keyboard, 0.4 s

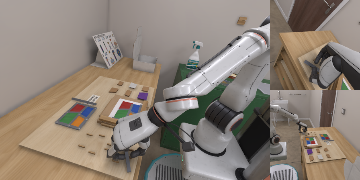R 26 457 289, 0 99 12, -98 3 -21, 6, tips 24 47 154, 25 86 156, 9 62 106, -14 57 94, -31 56 84. Base. Camera 484, 6 51 86, 99 -12 0

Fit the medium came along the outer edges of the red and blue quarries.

> a1 f8 s1 x1
